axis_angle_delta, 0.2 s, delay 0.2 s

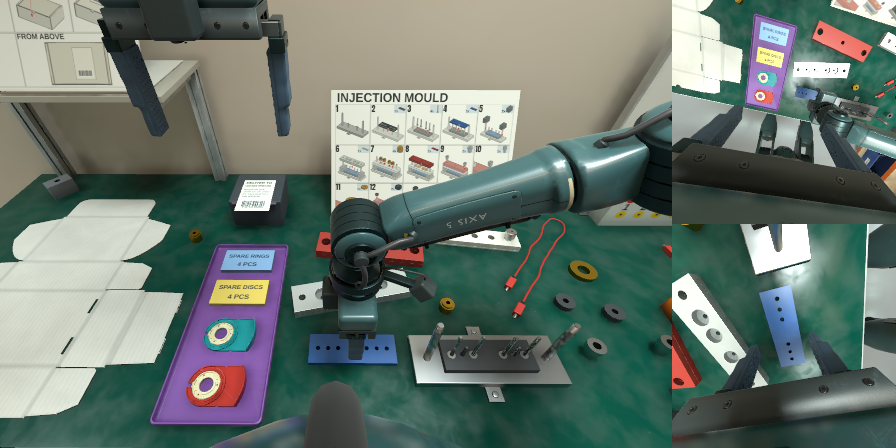R 364 -29 72, 0 -2 -100, -100 1 0, 68. L 402 111 393, 0 0 -100, 0 -100 0, 110. Base. Head 0 43. Camera 113 0 527, 73 0 -68, 0 -100 0

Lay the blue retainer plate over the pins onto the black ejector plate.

right position: 0.1 0.0 -1.0; rotation: 0.64 -0.75 0.19 0.4
left position: 0.0 0.0 0.0
